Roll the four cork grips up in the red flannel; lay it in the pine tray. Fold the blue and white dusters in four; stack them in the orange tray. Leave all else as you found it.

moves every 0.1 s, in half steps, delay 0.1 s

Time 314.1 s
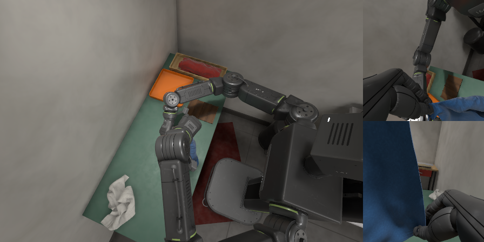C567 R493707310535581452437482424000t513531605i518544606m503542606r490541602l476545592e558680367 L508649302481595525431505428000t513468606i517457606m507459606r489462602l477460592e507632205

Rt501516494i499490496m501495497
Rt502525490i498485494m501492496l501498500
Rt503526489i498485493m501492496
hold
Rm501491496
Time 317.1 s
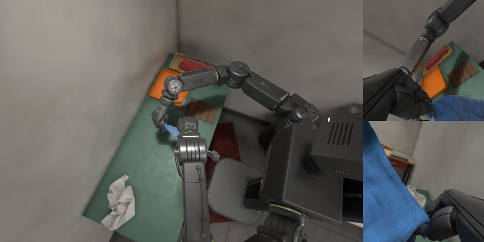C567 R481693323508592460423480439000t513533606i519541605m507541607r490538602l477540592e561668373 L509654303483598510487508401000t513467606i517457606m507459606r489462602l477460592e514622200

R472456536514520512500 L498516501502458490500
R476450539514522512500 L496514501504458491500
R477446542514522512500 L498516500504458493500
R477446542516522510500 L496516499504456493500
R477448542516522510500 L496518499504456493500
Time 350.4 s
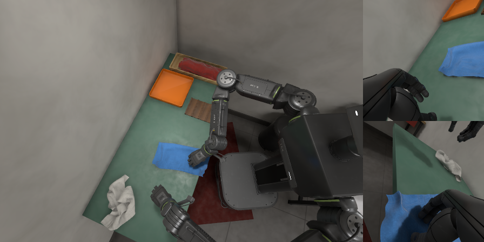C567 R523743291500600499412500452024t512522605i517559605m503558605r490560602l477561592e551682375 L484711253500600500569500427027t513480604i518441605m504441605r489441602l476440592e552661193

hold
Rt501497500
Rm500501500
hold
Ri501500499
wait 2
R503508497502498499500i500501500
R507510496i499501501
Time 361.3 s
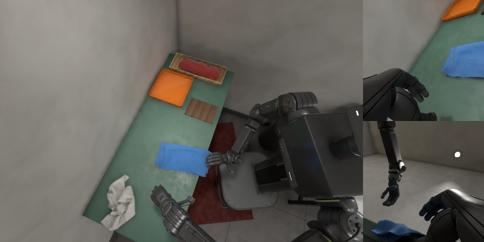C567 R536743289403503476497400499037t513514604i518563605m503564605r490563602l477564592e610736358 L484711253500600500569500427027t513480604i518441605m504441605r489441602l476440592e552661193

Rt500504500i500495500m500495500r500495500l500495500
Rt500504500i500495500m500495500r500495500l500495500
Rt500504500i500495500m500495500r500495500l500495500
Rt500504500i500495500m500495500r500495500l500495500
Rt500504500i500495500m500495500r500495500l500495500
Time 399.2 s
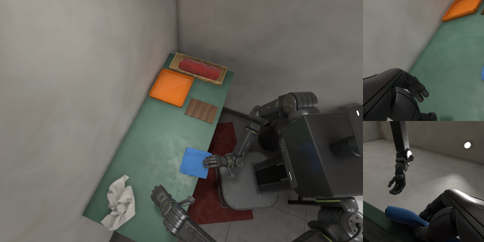C567 R534746287403517485484401497001t511531605i518545606m501545607r488544604l476542592e610737356 L484711253500600501569500427027t513480604i518441605m504441605r489441602l476440592e552660193

R504508499r501494497
Ri499485494r502493497
R502506499
Rr502494497
R500504500
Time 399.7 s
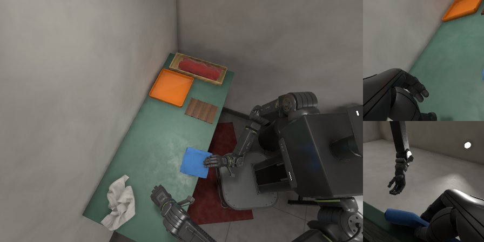C567 R535745287403517485484401497001t510531605i514544606m501545607r489544604l476541592e610736356 L484711253500600501569500427027t513480604i518441605m504441605r489441602l476440592e552660193

hold
hold
R498504500500500500500
Rr500496498
hold
hold
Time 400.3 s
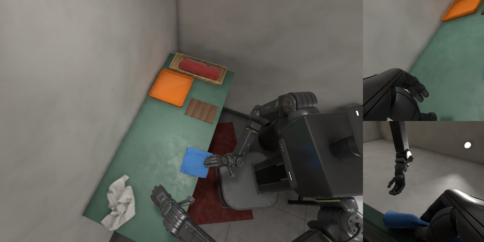C567 R535745287403517485483401497001t510531605i514544606m501544607r489542603l477540592e610736357 L484711253500600501569500427027t513480604i518441605m504441605r489441602l476440592e552660193

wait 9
R498498500499500498500
R496488499498500493500
R494476501497500489500
R494466501495500486500r501497499
R493460502495500486500
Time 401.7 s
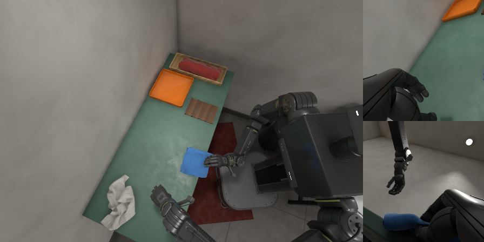C567 R535742287403520485480402499000t510531605i514544606m501543607r489540602l477540592e611736357 L484711253501600501569500427027t513480604i518441605m504441605r489441602l476440592e552660193

R491458502496500484500
R487456503496500484500
R483454504494500482500
R476450506493500480500
R471444509493500478500
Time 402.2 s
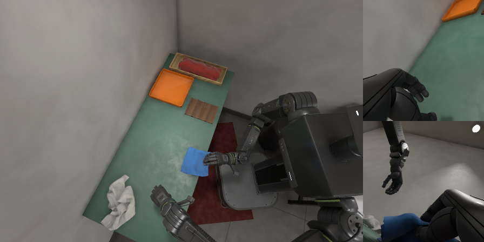C567 R533733288406531484468405502000t510531605i514544606m501543607r490539602l477540592e614736359 L484711253500600501569500427027t513480604i518441605m504441605r489441602l476440592e552660193

R469442511493500478500
R468442513493500478500
R465444518493500478500
R461444525492500475500
R456444535492500473500
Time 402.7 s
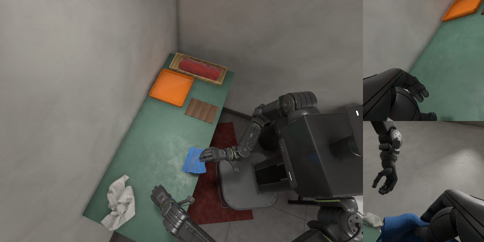C567 R527721291413545482453412507000t511531605i514544606m501543607r490539602l477540592e615736358 L484711253500600501569500427027t513480604i518441605m504441605r489441602l476440592e552660193

R453446542490500473500
R451446548491500471500
R451448550491500471500
R455454557492498473500e453474550
R459462566494498476500
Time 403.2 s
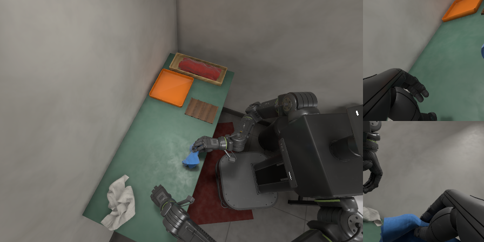C567 R518709300423560479437424513000t511531605i514544606m501543607r490539602l477540592e604735360 L484711253500600500569500427027t513480604i518441605m504441605r489441602l476440592e552660193

R464474580495498480500
R467482591496500484500
R470488598497500487500
R471490600497500487500e525436601
R471490602497500487500e528428602
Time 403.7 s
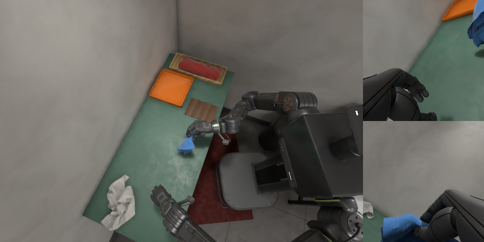C567 R511704317432569476427433515000t511531605i514544606m501543607r490539602l477540592e597726374 L484711253500600500569500427027t513480604i518441605m504441605r489441602l476440592e552660193

R469490601497502487500e533420599
R467488601497502487500e539418594
R467488601497502487500
R464488602495502488500
R465488601495502488500
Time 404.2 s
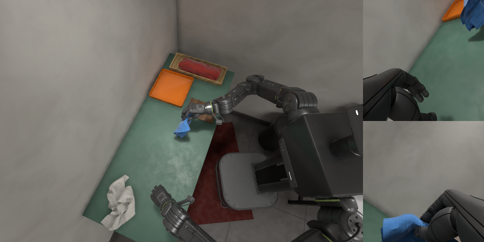C567 R506702338438574474421440516000t511531605i514544606m501543607r490539602l477540592e599712391 L484711253500600500569500427027t513480604i518441605m504441605r489441602l476440592e552660193

R463490598496502491500
R462492594496502491500
R460500589498502493500
R456504586e536448529
R453512581499504496500
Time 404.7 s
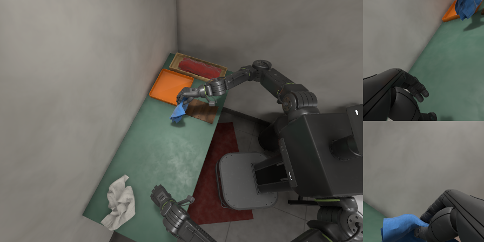C567 R500700359443577472418446518000t511531605i514544606m501543607r490539602l477540592e602697402 L484711253500600500569500427027t513480604i518441605m504441605r489441602l476440592e552660193

R454520579499504496500
R452522577499504494500
R450516578499504496500
R445510579499504498500
R443506583499506498500
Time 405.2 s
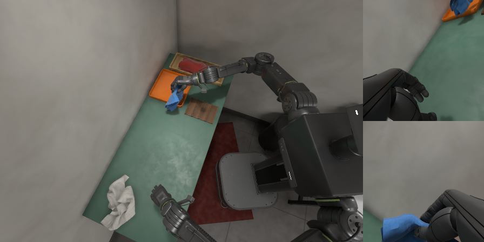C567 R492701377444578473417448521000t511531605i514544606m501543607r490539602l477540592e601688406 L484711253500600500569500427027t513480604i518441605m504441605r489441602l476440592e552660193

R440494592498508501500
R449514599499508496500
R453514600
R453508600501504496500
R452492602500506500500
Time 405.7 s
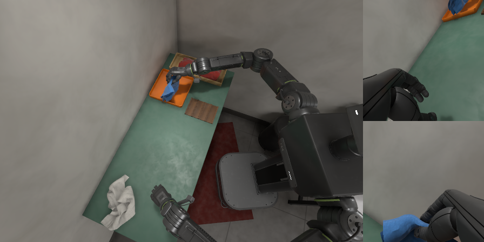C567 R485703393445579474416450523000t511531605i514544606m501543607r490539602l477540592e597682407 L484711253500600500569500427027t513480604i518441605m504441605r489441602l476440592e552660193

R458510603
R465510590500506498500
R472508573
R480506549
R487502528502504500500
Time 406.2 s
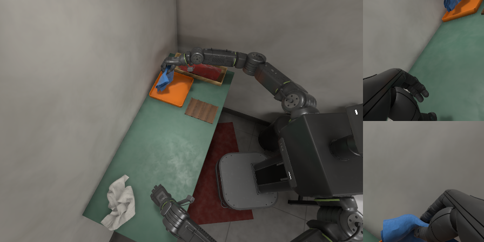C567 R479703409446580474416452524000t511531605i514544606m501543607r490539602l477540592e589685404 L484711253500600500569500427027t513480604i518441605m504441605r489441602l476440592e552660193

hold
hold
R494504509
hold
hold
hold
